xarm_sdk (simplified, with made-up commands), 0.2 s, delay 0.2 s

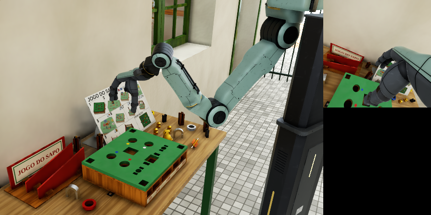R 324 565 362, 8 15 -99, 97 22 12, 95, tips 20 -1 149, 30 112 150, 8 114 150, -13 48 80. Base. Camera -650 1098 857, 73 -54 -42, -58 -81 4
arm.set_servo_cartesian([323.9, 565.1, 362.3, 173.3, -7.3, 103.5])
arm.set_gripper_position(702)
arm.move_thumb(19.7, -1.3, 148.9)
arm.move_index(30.3, 112.1, 150.1)
arm.move_middle(8.1, 113.9, 149.8)
arm.move_ring(-13.4, 48.2, 79.7)
base.move(0.0, 0.0, 0.0)

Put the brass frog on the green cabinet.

arm.set_servo_cartesian([367.6, 458.9, 361.5, 169.3, -8.0, 115.9])
arm.set_gripper_position(669)
arm.move_thumb(19.7, 1.5, 149.0)
arm.move_index(30.2, 108.9, 149.9)
arm.move_middle(8.1, 110.5, 149.8)
arm.move_ring(-13.4, 48.2, 79.6)
